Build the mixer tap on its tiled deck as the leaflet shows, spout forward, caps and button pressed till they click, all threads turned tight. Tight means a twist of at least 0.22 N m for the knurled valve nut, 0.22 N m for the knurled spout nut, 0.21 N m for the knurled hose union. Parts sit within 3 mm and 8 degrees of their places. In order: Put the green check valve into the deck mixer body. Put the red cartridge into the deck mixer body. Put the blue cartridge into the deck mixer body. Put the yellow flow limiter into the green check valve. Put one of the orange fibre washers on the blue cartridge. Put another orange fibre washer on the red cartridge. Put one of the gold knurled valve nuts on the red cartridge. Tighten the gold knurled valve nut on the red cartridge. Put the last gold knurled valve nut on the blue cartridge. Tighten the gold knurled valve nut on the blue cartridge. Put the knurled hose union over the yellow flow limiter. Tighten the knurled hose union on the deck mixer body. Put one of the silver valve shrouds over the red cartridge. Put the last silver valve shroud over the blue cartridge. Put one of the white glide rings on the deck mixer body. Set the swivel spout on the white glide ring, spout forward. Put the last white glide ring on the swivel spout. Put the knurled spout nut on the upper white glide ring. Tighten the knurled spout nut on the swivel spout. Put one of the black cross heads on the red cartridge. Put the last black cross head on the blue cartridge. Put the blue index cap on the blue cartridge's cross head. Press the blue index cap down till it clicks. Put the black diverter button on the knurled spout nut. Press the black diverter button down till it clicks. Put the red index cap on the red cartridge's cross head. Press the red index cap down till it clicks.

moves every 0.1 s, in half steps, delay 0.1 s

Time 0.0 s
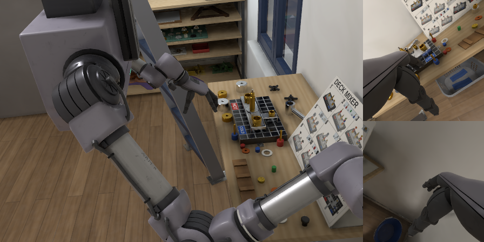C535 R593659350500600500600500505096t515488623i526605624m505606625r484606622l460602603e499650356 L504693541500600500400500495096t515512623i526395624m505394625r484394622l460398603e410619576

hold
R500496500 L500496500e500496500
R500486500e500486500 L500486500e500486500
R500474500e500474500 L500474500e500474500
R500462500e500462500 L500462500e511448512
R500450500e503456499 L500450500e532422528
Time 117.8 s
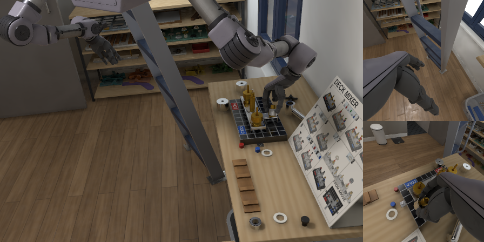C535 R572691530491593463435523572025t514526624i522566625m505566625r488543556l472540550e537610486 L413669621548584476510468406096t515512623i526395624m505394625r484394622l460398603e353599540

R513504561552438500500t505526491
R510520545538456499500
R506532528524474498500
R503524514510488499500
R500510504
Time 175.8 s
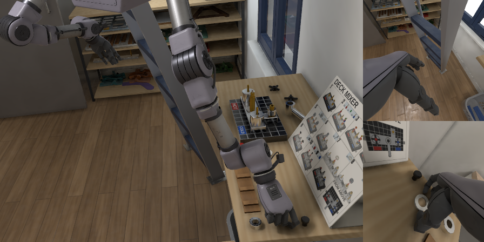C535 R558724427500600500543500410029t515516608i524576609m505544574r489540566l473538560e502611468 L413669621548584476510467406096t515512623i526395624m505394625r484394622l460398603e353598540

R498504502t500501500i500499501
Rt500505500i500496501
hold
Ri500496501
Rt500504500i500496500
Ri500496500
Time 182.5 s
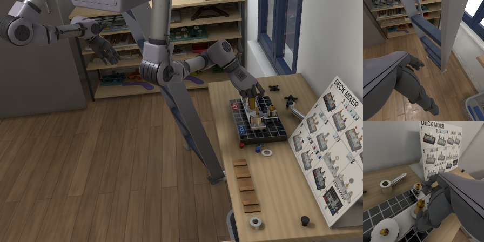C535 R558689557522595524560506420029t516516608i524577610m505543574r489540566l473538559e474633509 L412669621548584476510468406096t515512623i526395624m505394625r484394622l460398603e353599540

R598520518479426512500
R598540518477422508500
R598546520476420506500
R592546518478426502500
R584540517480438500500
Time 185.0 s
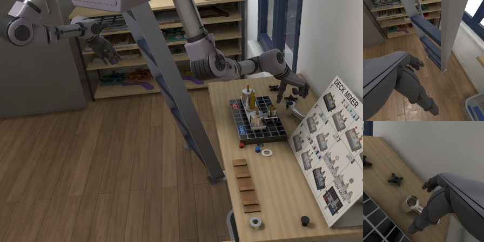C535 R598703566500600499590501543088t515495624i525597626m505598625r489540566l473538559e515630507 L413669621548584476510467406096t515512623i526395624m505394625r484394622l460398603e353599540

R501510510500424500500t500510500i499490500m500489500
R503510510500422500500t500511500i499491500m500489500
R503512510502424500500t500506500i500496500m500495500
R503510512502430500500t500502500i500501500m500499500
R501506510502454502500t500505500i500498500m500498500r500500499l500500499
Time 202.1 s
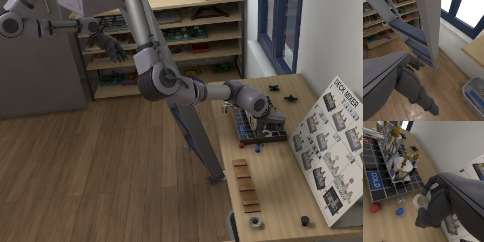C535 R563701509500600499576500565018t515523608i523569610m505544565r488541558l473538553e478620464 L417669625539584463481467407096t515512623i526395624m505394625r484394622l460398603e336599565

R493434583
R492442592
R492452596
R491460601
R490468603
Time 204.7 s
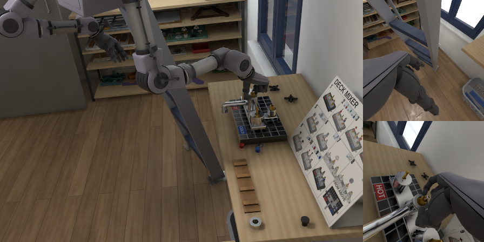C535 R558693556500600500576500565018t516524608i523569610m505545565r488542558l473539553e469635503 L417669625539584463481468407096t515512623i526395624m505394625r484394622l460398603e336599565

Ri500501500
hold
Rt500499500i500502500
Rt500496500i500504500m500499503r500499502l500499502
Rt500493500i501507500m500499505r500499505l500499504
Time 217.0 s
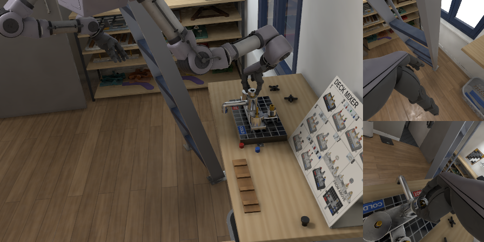C535 R557686557500600500432500573026t513526624i522567625m505566625r488543556l472540551e504626510 L417669625539584463481468407096t515512623i526395624m505394625r484394622l460398603e336599565

hold
R499506498
R499510498500508500500
R499510498500546500500
R499504498500588500500
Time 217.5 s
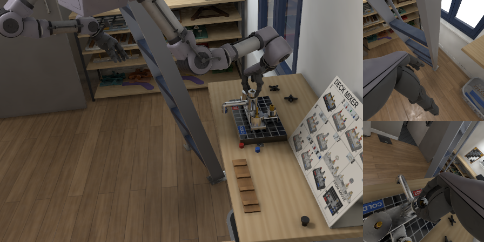C535 R557687557501600500436500577026t515526624i522567625m505566625r488543556l472540551e503626510 L417669625539584463481468407096t515512623i526395624m505394625r484394622l460398603e336599565

R497500499501612502500
R497500499500616500500
R499500498502616499500t506526492
R499500498502618499500
R499500498502616499500
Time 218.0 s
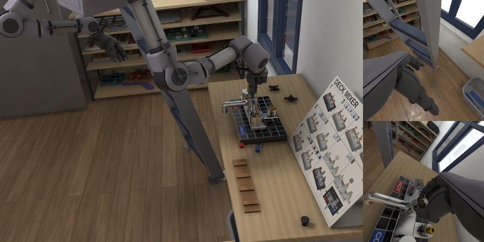C535 R557687557499600500529501596026t515526624i522568626m505566626r488543556l472540551e485632496 L417669625539584463481468407096t515512623i526395624m505394625r484394622l460398603e336599565

R497500499501616497500
R497498499499616498500t503524492m500488495
R498500501499616498500
R500500500499616498500
R500498500499610498500
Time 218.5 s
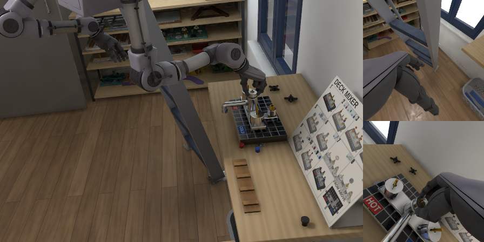C535 R557687557499600501599501512026t516526624i522568626m505566625r488543556l472540551e462636515 L416669625539584463482468407096t515512623i526395624m505394625r484394622l460398603e336599565

R500498500497568497500
R500498500497530497500
hold
R502498499500500500500
hold
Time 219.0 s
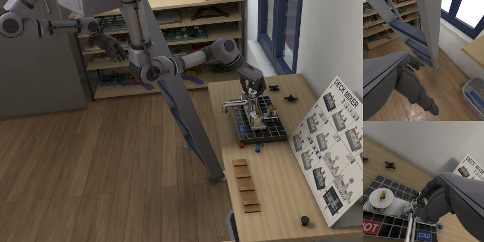C535 R557687557500600500598500481026t516526624i522568626m505566625r488543556l472540551e461636522 L417669625539584463481468407096t515512623i526395624m505394625r484394622l460398603e336599565

hold
R499500498500546500500t502519495i499488497m500491497
R499502498500592500500t500506499i500496499m500497499
R500502500500614500500t499500500i500501500m500501500
R499502498500616500500t500499500
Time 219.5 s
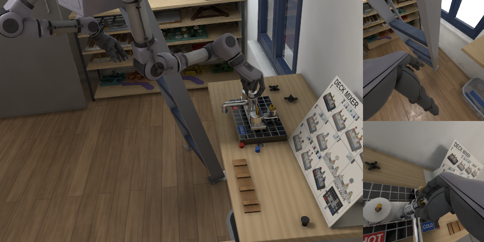C535 R557687557500600501576501435028t515524624i522568626m505567626r488543556l472540551e468634532 L417669625539584463481468407096t515512623i526395624m505394625r484394622l460398603e336598565

R499500498498618501500i500501500m500501500
R502498499498616501500t501500500i500501500m500502500
R503498501498618501500t502499500i500503500m500504500
R502498499499600503500t502496500i501506500m500507500r500499503l500499502
R502498499499524503500t501494500m500507500r500498506l501498505
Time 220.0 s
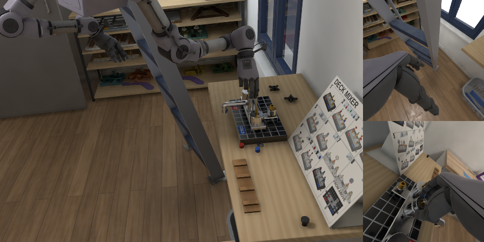C535 R557688557501600500493500400034t516522625i523571626m505570625r488543556l472540551e486627543 L417669625539584463481468407096t515512623i526395624m505394625r484394622l460398603e336598565

R504500500501438502500t500495500r500497507l501497506
R496504502501394502500t499498500r500499506l500498506
R499502503500386500500t499501500r500500504
R501500502499384498500t499501500r500500503l500500503
R498500501499384498500
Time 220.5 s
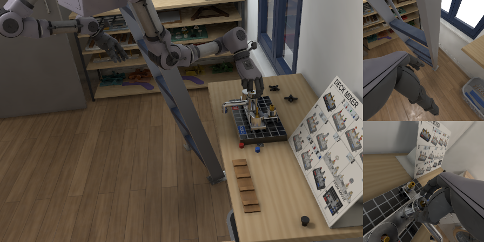C535 R558687557499600501551501414044t516517625i523576626m505576626r489540564l473537558e477631539 L417669625539584463481468407096t515512623i526395624m505394625r484394622l460398603e336599565

R496500500500382500500
R498500501500384500500
R498498501499382498500
R498498501501392497500
R504502505501428497500
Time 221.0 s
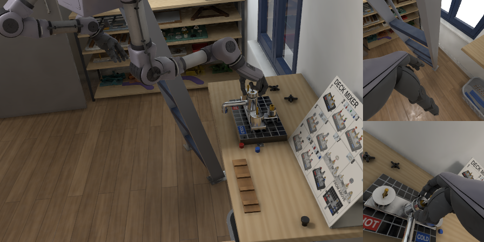C535 R557687558499600499600501501043t515517625i523576626m505576626r489540566l473537560e462636521 L417669625539584463481467407096t515512623i526395624m505394625r484394622l460398603e336599565

R513504512
R518504523502494499500
R521502526
R531500522
R542496513t501505500
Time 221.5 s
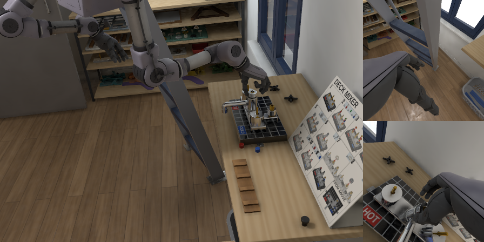C535 R561689562499600500598501522049t515512625i523576626m505576626r489540566l473537560e465636518 L416669625539584463481467407096t515512623i526395624m505394625r484394622l460398603e336599565

R545496493t500509500
R538498472t497512499
R520498453t494511499
R499500444t491510499
R471504456t490500500
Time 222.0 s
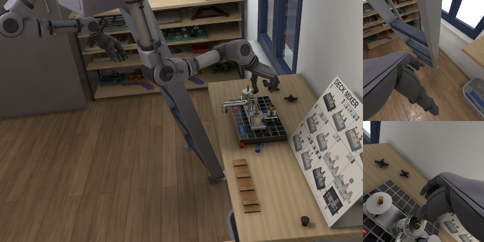C535 R569687559500600501598500521034t522527623i523576626m505576626r489540566l473537560e473636516 L417669625539584463481468407096t515512623i526395624m505394625r484394622l460398603e336598565

R452508478t491493500
R453506506t493489501
R461506527t497486502
R482504542t501488502
R504500546t504493501
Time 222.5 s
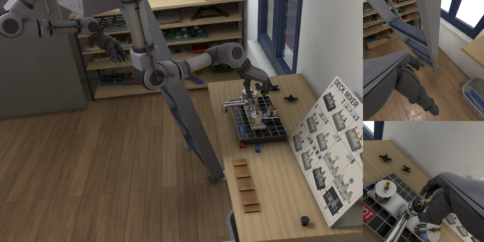C535 R560688557500600499598500522043t506518624i523576626m505576626r489540566l473537560e465636513 L417669625539584463481467407096t515512623i526395624m505394625r484394622l460398603e336599565

R527498534t507499500
R542498518t509504500
R545498495t508510500
R539496473t504517500
R521498455t498520500
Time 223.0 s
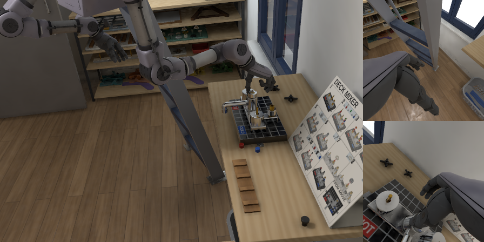C535 R566688563499600501598501521058t522503624i523576626m505576626r489540566l473537560e471636519 L416669625539584463482468407096t515512623i526395624m505394625r484394622l460398603e336598565

R502498447t494520499
R482498451t487520499
R472498462t481518499
R468500480t477513499
R476500503t477514498
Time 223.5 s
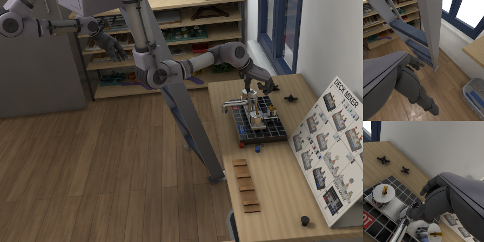C535 R562688557499600501598501520046t531515624i523576626m505576626r489540566l473537560e468636513 L416669625539584463481468407096t515512623i526395624m505394625r484394622l460398603e336599565

R496500528t485515497
R510498541t490512497
R531496535
R550494521
R565494500t507521499
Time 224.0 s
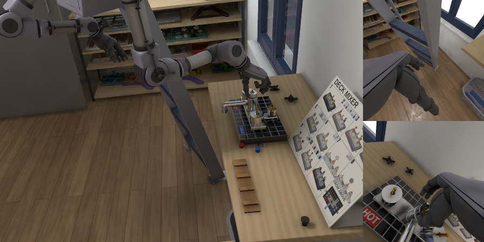C535 R561689562498600499598502521054t502507623i523576626m505576626r489540566l473537560e466636518 L416669625539584463481467407096t515512623i526395624m505394625r484394622l460398603e336599565

R569494483500490496500t508531499
R556492477502454495500t509539498
R536492477503412492500t504549496
R512492476503390492500t501556494
R473494492503388497500t506537491
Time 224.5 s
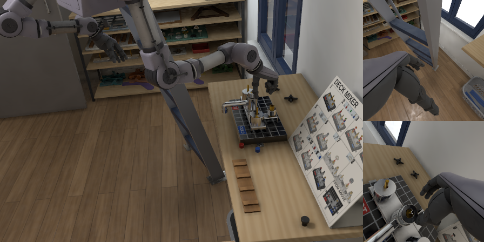C535 R569688557500600499575501566027t513534621i523576626m505576626r489540566l473537560e480634505 L417669625540584463481467407096t515512623i526395624m505394625r484394622l460398603e336599565

R432500497502388499500t502492502
R432496502503394501500t500477506
R455496505503432503500t501472507
R472500505503470503500t505480503
Rt503491501
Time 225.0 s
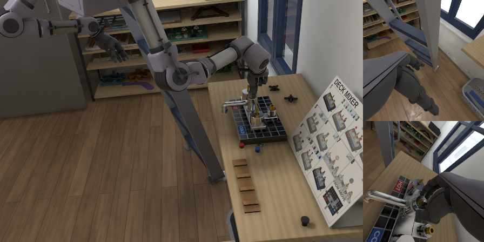C535 R557688557500600500515500599041t514520624i523576626m505576626r489540566l473537560e485632495 L417669625539584463481467407096t515512623i526395624m505394625r484394622l460398603e336599565

Rt500499500
Rt499503500
hold
R500502500500482500500t500504500i500495500m500496500
R499502498500448500500t500507500i499492500m500493500
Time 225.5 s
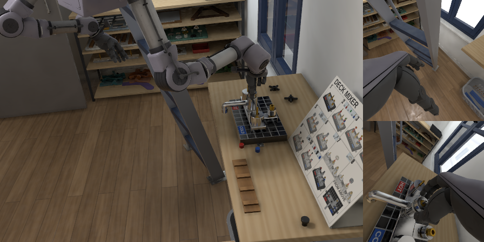C535 R557688557500600500510500600043t515517625i523575626m505575626r489540566l473537560e487631495 L416669625539584463481467407096t515512623i526395624m505394625r484394622l460398603e336599565

R501500497500442500500t500510500i499494500m500490500
R504496498500466500500t500506500i499494500m500494500
R500500500498514501500t500505500i500497500m500499500
R498502501498566501500t500504499i500496499m500497499
R498502501500600500500t501511497i499493498m500494497r500501498l500500498
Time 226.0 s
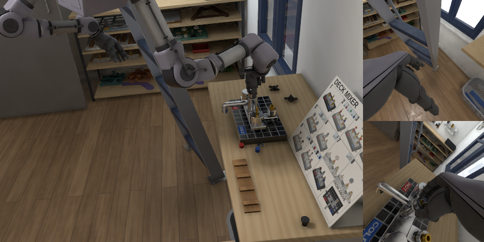C535 R557688557500600499504501600030t515524625i522568626m505569626r489540566l473537560e488631496 L417669625539584463481468407096t515512623i526395624m505394625r484394622l460398603e336599565

R500500500502614499500t502515495i499491497m500490496r500500497
R503500501501614497500t502516495i499491497m500490496l500500497
R503498501499616498500r500500497
R502498499497614499500t501515496r500500497l500500498
R502498499497614499500l500500498
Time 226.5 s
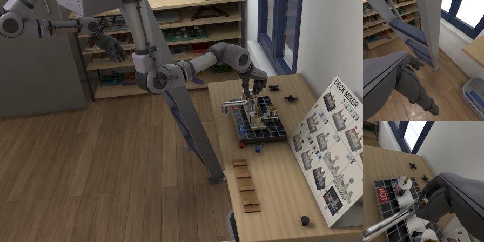C535 R557688558499600501582501558027t515526624i522567625m505568625r489540562l473537556e469635503 L416669625539584463482468407096t515512623i526395624m505394625r484394622l460398603e336599565

R504498498497614499500r500500497l500500498
R504498498497614499500
R503498497497614499500r500501497l500501498
R503498497497616499500
R503498497497614499500
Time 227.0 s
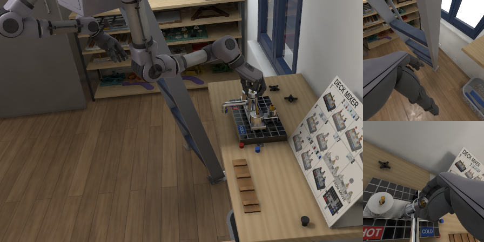C535 R557688558499600501586501449027t516526624i522567625m505568625r488541558l473538553e465634529 L416669625539584463482468407096t515512623i526395624m505394625r484394622l460398603e336599565

R500498496497612499500r500501499l500501498
R500498496500612500500
R500498496500614500500
R500498496498614501500t500516496r500501499l500501499
R500498496499614503500
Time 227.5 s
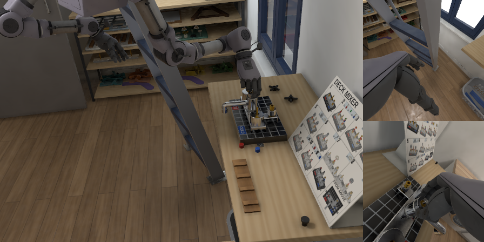C535 R558688557501600501512501401027t515525624i522567625m505567625r488542557l472539551e482629541 L417669625539584463481468407096t515512623i526395624m505394625r484394622l460398603e336598565

R498496496499590503500
R498496496499544503500
hold
hold
hold
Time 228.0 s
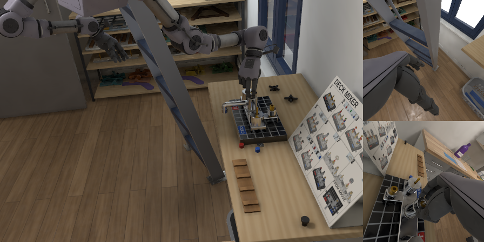C535 R558688557499600499462499408027t514524624i522566625m505567625r488543556l472540551e497622546 L417669625539584463481468407096t515512623i526395624m505394625r484394622l460398603e336599565

R497498499502496499500t501509498i500497499m500496499
R497498499502492499500t500501500i500501500m500500501
R499500498500488500500t500499500m500501500
R500500500500478500500i500501500
R498502501502448499500t499500499i500501500m500502499
R498502501502418499500i500502500
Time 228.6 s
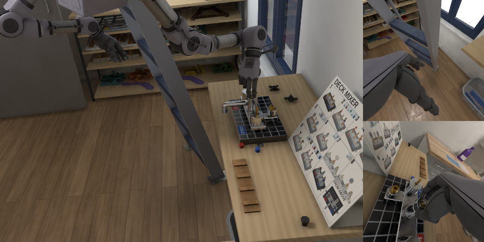C535 R558688557500600500470500405030t514522625i522567625m505568625r488543556l472540551e495623545 L417669625539584463481468407096t515512623i526395624m505394625r484394622l460398603e336598565

R496502502500402500500t499496500i500505500m500505500
R499500503499406498500t500497500i501505500m500505500r500498505l500499504
R501498502499436498500t501497500i500505500r500499505l501498505
R500500500t501500500m500502500r500499505l501498507
Rr500499506
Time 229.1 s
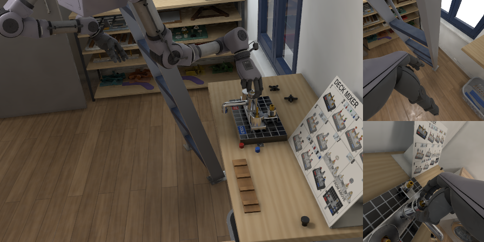C535 R557688557499600500540500408040t514518624i523572625m505573625r488541559l473539554e478631539 L416669625539584463481467407096t515512623i526395624m505394625r484394622l460398603e336599565

Rl500500503
R500500500500494500500t501502500m500499500r500499504l500500502
R501500502500466500500t501505500i500496500m500496500
R498502501500444500500t500509500i499493500m500492500
R496502500500458500500t500504500i499491500m500496500
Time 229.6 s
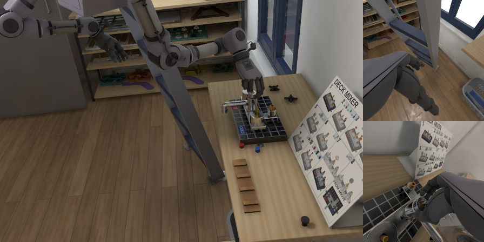C535 R558688557500600500550500413038t515521624i523573625m505573625r489540566l473538559e475631538 L417669625539584463481468407096t515512623i526395624m505394625r484394622l460398603e336599565

R499500498499488498500t500498500i500497500m500496500
R504498500501512497500t500506499
R500500500500524500500t502524493i499492498m500491497r500500498l500500498
R500500500500542500500t504539486i499484495m500485493r500500497
R502500499500558500500t506541483i498481494m500482492l500500497
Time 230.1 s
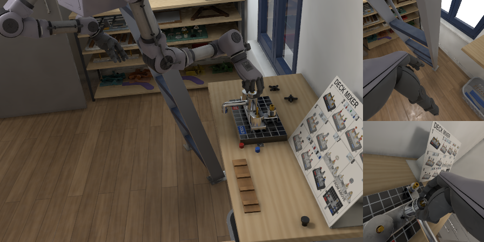C535 R557688557500600500558500419029t514523624i522567625m505567625r489540566l473537559e473632536 L416669625539584463481468407096t515512623i526395624m505394625r484394622l460398603e336599565

R503498497500568500500i498479493m500481492r500500497
R503498497500568500500t507540483r500500497l500500498
R503498497500570500500t507539483l500500498
R503498497500570500500t506537485i499482494m500483493r500500497l500500498
R503498497501568502500t506533488i499484495m500485494l500500498
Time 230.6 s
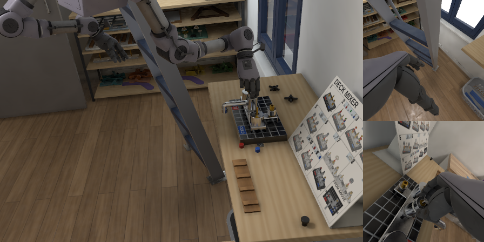C535 R557688557500600500498500400026t513525624i522566625m505565624r489540560l473538555e489626544 L416669625539584463481468407096t515512623i526395624m505394625r484394622l460398603e336598565

R502498495501564502500t506529490i499486496m500487495r500501497l500501498
R502498495498542501500t506526491i499488496m500489495l500501498
R503498497498518501500t505524493i499489497m500490496r500501498l500501498
Rt505523493i499490497m500491496r500501499l500501498
Ri499489497r500501499
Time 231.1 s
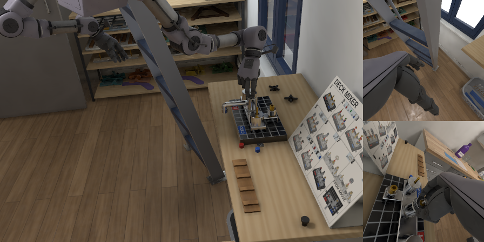C535 R557688557500600500462500407027t514525624i522567625m505566625r488541557l473538553e497622546 L416669625539584463481468407096t515512623i526395624m505394625r484394622l460398603e336599565

Rt503518496i499492498m500493498
R503498497500496500500t501506499i500497499m500497499l500500501
R503498497500492500500t499500500i500501500m500501500r500499501
R503498497499488498500t500500499
R503498497499480498500t500500499i500501500m500501500
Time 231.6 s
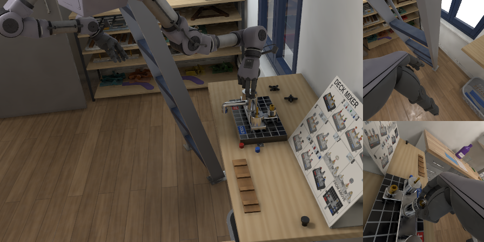C535 R557688557499600500465500406029t515523625i522568625m505566625r488542556l473539552e496622546 L416669625539584463481468407096t515512623i526395624m505394625r484394622l460398603e336599565

R502500499500448500500t501500500i500501500m500501500
R501500502500414500500t501498500i500503500m500503500
R498502501500396500500t500494500i501507500m500507500r500500502l500499502
R498500501500396500500t500496500i501506500r500499505l500499504
R498500501500394500500t500499500i500503500m500504500r500499506l500499505
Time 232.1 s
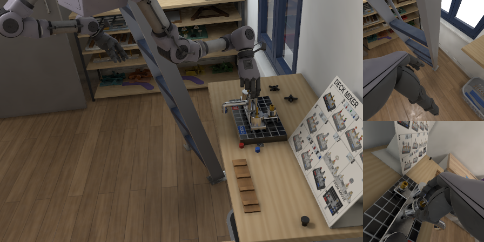C535 R558688557499600500519500402036t515520624i523571625m505571625r488541558l473539553e483629542 L416669625539584463481468407096t515512623i526395624m505394625r484394622l460398603e336599565

R499500503499392498500r500499506l500499505
R498500501501390497500r500500504
R498500501501400497500
R500500500501436497500l500500501
R500500500502476499500r500500501
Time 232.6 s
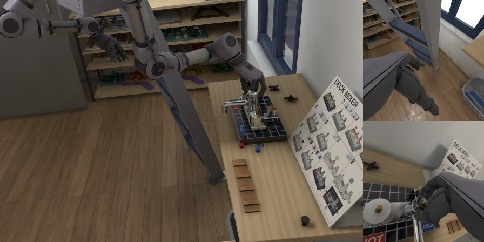C535 R557688557500600499591500458041t515519624i523574625m505575625r489540565l473537559e464635528 L417669625539584463481467407096t515512623i526395624m505394625r484394622l460398603e336599565

hold
R500500500500500500500
hold
R501500502500494500500t500502500i500499500m500499500
R498500501500464500500t500505500i500496500m500495500
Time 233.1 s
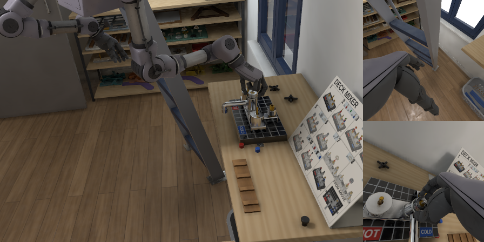C535 R558688558500600500595500470040t515519624i523574625m505575625r489540566l473537559e463635525 L417669625539584463481468407096t515512623i526395624m505394625r484394622l460398603e336599565

R498502501500440500500t500508500i499492500m500492500
R499502498500456500500t500501500i500499500m500499500
R500500500502488499500t501510498i500496499m500496499r500500499l500500499
R500500500502512499500t502525492i499489497m500490496r500500497l500500498
R500500500500524500500t504539484i499481494m500482492l500500497
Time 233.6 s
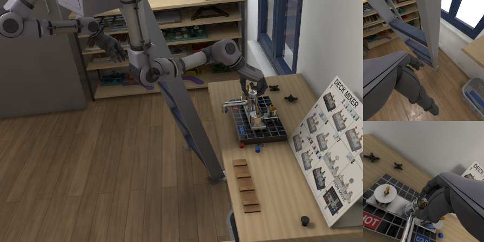C535 R557688558500600500600500496030t515525624i523570625m505570625r489540566l473537559e461636519 L417669625539584463481468407096t515512623i526395624m505394625r484394622l460398603e336599565

R502500499500544500500t505537484i498481494r500500497
R502498499500562500500t505538483i498479493m500481492r500500497l500500498
R504498498500570500500l500500498
R504498498500572500500m500482493r500500497l500500498
R504498498498574501500t507535486i499482495m500484494r500500497l500500498
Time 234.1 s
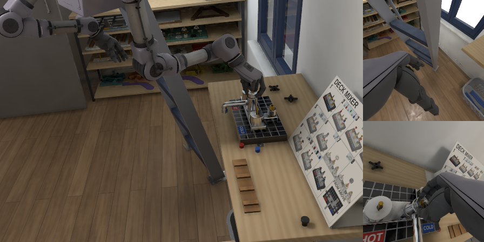C535 R557688558500600501587500450026t513527624i522568625m505568624r489540561l473537555e464635528 L416669625539584463481468407096t515512623i526395624m505394625r484394622l460398603e336599565

R503500497498572501500t508537484i498481494m500483493l500501498
R503500497500572500500t508536485i499482495m500484494r500501497l500501498
R503500497500572500500t508534486i499484495m500485494l500501498
R503500497498572501500t507532487m500486495l500501498
R503500497498574501500t507531489i499485496m500487496r500501499
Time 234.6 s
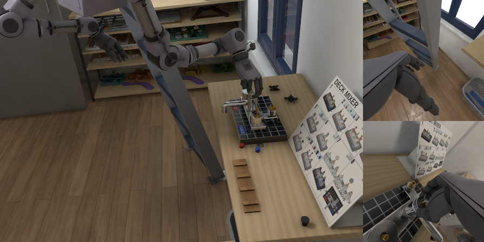C535 R557688557500600500532500405026t513526624i522568625m505567624r488541557l473539552e479630540 L416669625539584463481468407096t515512623i526395624m505394625r484394622l460398603e336598565

R503500497501572502500t506530489i499486496m500488496r500502499l500501499
R502500495501572502500t506529490l500501499
R502500495501572502500t506527490i499487496m500489495
R502500495500568500500t506527491m500489496
R502500495500542500500
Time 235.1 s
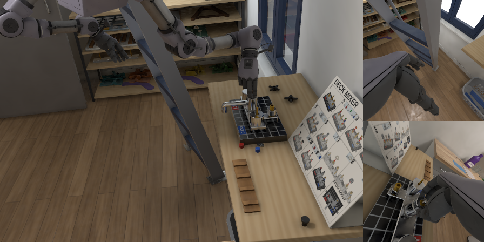C535 R557688557500600500474500403027t514526624i522568625m505567625r488543556l472540551e492624545 L417669625539584463481468407096t515512623i526395624m505394625r484394622l460398603e336598565

R502500495501518502500t507529490i499486496
R502500495501504502500t507531489m500488495
hold
Rt505524492i499489497m500491496
R503498497500496500500t502508498i500496499m500497499
R503498497500492500500t500499500i500501500m500501500
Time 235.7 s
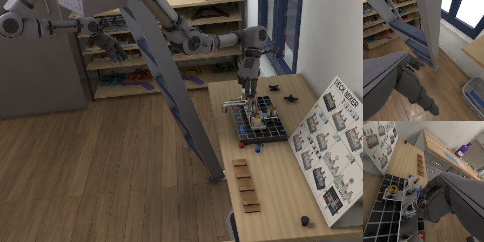C535 R557688557500600500462500408027t514526624i522568625m505567624r488543556l472540551e497622546 L416669625539584463481468407096t515512623i526395624m505394625r484394622l460398603e336599565

R503498497500488500500
R503498497500480500500i500501500m500501500
R502500499500448500500t500501500i500501500m500501500
R498502501501414502500t500499500i500503500m500503500
R494504502501396502500t501494499i501506500m500506500r500499503l500499502
